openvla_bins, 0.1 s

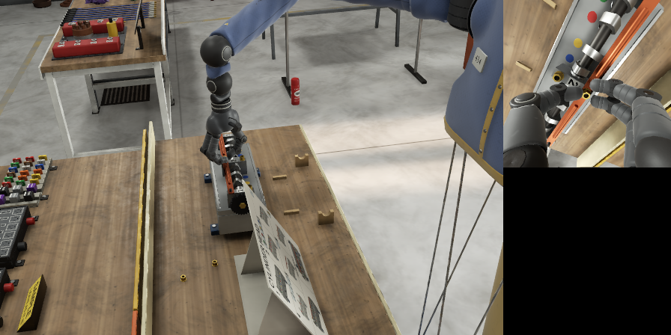R -82 -27 1777, 5 85 53, -80 35 -49, 11, tips 0 -18 159, 15 13 158, -15 17 160. Base. Camera 1081, -5 -85 -52

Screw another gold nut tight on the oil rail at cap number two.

129 127 128 126 97 108 19 128 128 128 128 128 128 128 128 128 128 128 128
